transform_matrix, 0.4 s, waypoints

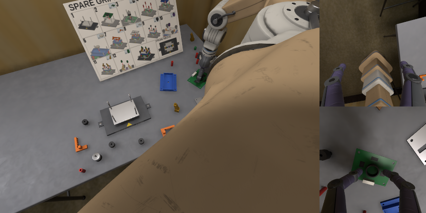R 196 -604 23, 0 0 -100, -17 99 0, 48, tips 0 -33 146, 0 32 147. L 301 394 217, 0 0 -100, 75 -66 0, 126, tips 0 75 146, 0 -74 147. Base. Head -54 60. Camera 58 -55 618, 29 -41 -87, -81 -59 0
right matrix: -0.985 -0.171 -0.002 0.196 -0.171 0.985 0.003 -0.604 0.001 0.003 -1.000 0.023; gripper: 0.048; thumb: 0.000 -0.033 0.146; index: 0.000 0.032 0.147
left matrix: 0.656 0.754 -0.002 0.301 0.754 -0.656 0.004 0.394 0.001 -0.004 -1.000 0.217; gripper: 0.126; thumb: 0.000 0.075 0.146; index: 0.000 -0.074 0.147
base: 0.000 0.000 0.000
head: -0.943 1.046

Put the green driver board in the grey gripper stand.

right matrix: -0.985 -0.171 -0.002 0.197 -0.171 0.985 0.003 -0.604 0.001 0.003 -1.000 0.017; gripper: 0.049; index: 0.000 0.032 0.146
left matrix: 0.656 0.754 -0.002 0.301 0.754 -0.656 0.003 0.394 0.001 -0.004 -1.000 0.217
head: -0.940 1.045
